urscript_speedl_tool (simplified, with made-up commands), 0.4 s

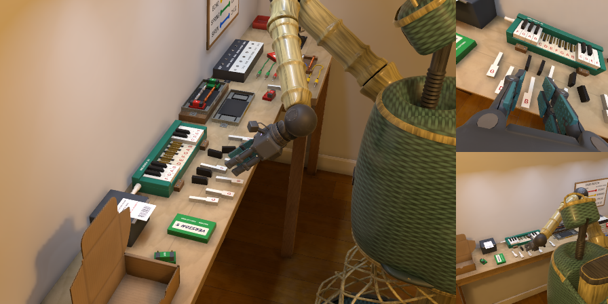R 51 894 1330, -71 69 15, 20 0 98, 36. Camera 973, 2 54 84, 100 -3 0

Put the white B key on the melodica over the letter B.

speedl(in_tool([-0.048, 0.004, 0.066, 0.00, 0.00, 0.00]), a=5)
rq_move(183)
